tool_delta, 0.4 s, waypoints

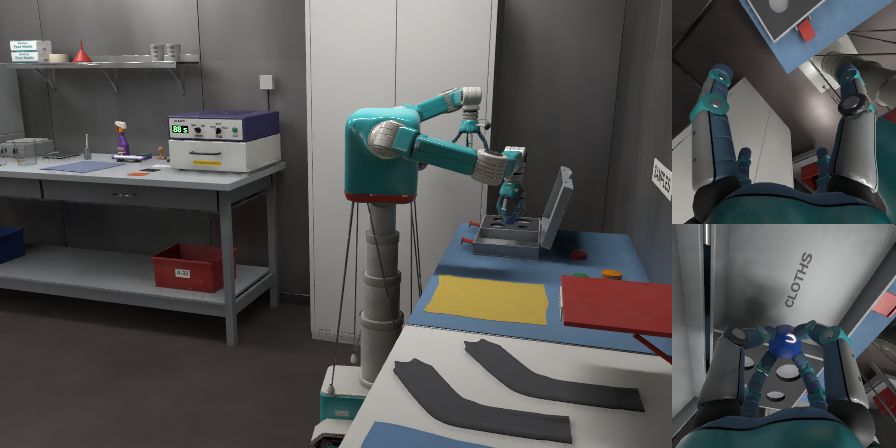R 605 528 2122, -1 100 1, -73 -1 69, 30, tips 0 -21 123, 23 0 123, 0 22 123, -21 0 122. L 515 340 2431, 1 100 0, -13 0 -99, 126, tips 0 73 123, 73 0 123, 0 -73 123, -73 0 123. Base. Camera 628, 0 25 97, 100 1 0

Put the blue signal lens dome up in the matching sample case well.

R404517499501499496485t500514494i480500491m501480491r517500492 L500500500 B500500500
